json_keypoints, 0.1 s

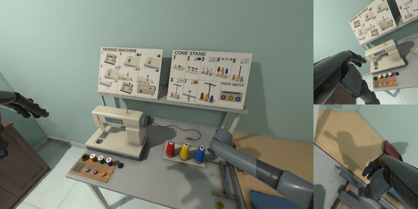R 499 -457 60, -8 2 -100, -29 -96 1, 32, tips 17 23 123, 26 71 125, 6 71 124, -15 72 121. L 359 299 518, 6 -4 -100, -100 -7 -5, 96, tips 17 13 122, 29 -106 123, 6 -107 125, -18 -107 121. Base. Head -3 34. Camera 138 -5 728, 83 -4 -56, -5 -100 0
{"right": {"points": [509.1, -459.0, 179.7, 506.6, -432.2, 59.9, 491.7, -482.0, 60.4], "thumb": [17.1, 22.5, 123.4], "index": [25.7, 70.9, 124.7], "middle": [5.6, 71.1, 124.3], "ring": [-14.8, 71.6, 121.1]}, "left": {"points": [352.5, 304.1, 637.9, 301.4, 294.6, 515.1, 416.9, 303.1, 521.2], "thumb": [16.8, 12.7, 122.0], "index": [29.1, -106.0, 123.5], "middle": [5.6, -106.9, 124.6], "ring": [-18.0, -107.0, 121.0]}, "base": [0.0, 0.0, 0.000], "head": [-0.054, 0.593]}

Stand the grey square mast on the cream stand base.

{"right": {"points": [511.2, -458.2, 174.5, 507.6, -432.2, 54.5, 492.6, -482.3, 55.6], "thumb": [17.2, 22.2, 123.5], "index": [25.5, 71.1, 124.8], "middle": [5.6, 71.2, 124.3], "ring": [-15.3, 71.7, 121.1]}, "left": {"points": [352.6, 304.1, 638.0, 301.5, 294.6, 515.3, 417.0, 303.2, 521.3]}}
